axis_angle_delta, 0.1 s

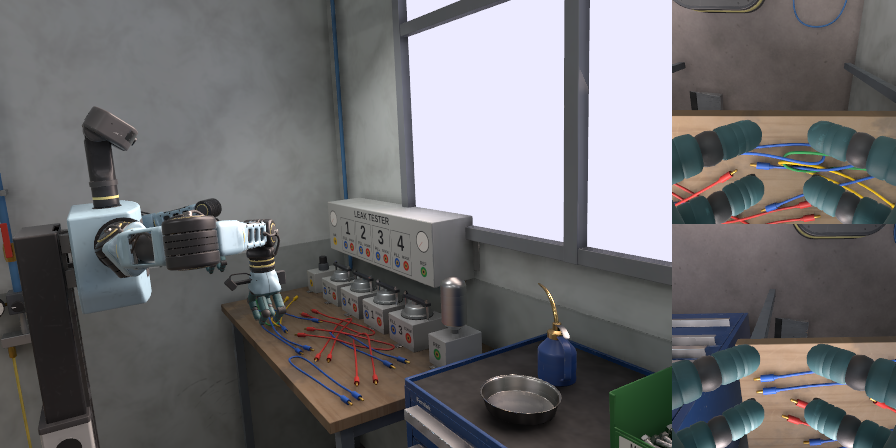R 358 -256 241, -1 0 -100, 0 100 0, 23, tips 19 -20 109, 19 20 109, -19 20 109, -19 -20 109. L 358 304 242, 0 0 -100, 0 100 0, 23, tips 19 20 109, 19 -19 109, -19 -19 109, -19 19 109. Base. Camera 30 -1395 674, 41 89 -17, 90 -43 -7

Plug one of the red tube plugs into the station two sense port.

right position: -0.1 0.0 0.0; gripper: 2.4; thumb: 0.0 0.0 0.0; index: 0.0 0.0 0.0; middle: 0.0 0.0 0.0; ring: 0.0 0.0 0.0
left position: -0.1 0.0 0.0; rotation: -1.00 0.07 -0.02 0.1; gripper: 2.3; thumb: 0.0 0.0 0.0; index: 0.0 -0.1 0.0; middle: 0.0 -0.1 0.0; ring: 0.0 0.1 0.0
base: 0.5 0.1 0.0
